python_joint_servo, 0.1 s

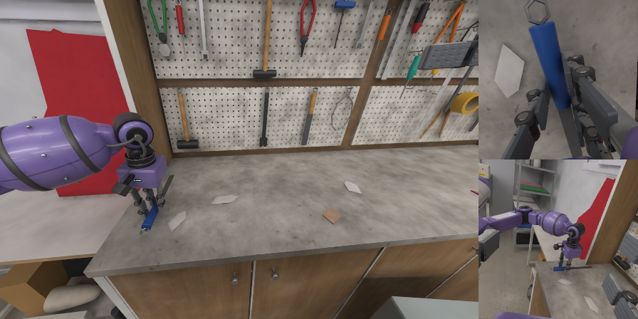R joints 46 71 61 131 -45 73 11, 288 -189 456, 34 94 -7, 94 -34 0, 128. L joints 93 73 -55 108 -92 99 -125, 566 213 54, 6 8 -99, 2 100 8, 22. Torso joints 457. Camera 180 -9 415, 87 -9 -48, -10 -99 0
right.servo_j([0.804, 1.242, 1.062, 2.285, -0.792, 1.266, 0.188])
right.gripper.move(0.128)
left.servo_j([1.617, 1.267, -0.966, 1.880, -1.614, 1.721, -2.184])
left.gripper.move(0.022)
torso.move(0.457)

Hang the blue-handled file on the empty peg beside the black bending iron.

left.servo_j([1.664, 1.271, -0.944, 1.864, -1.574, 1.774, -2.188])
left.gripper.move(0.000)
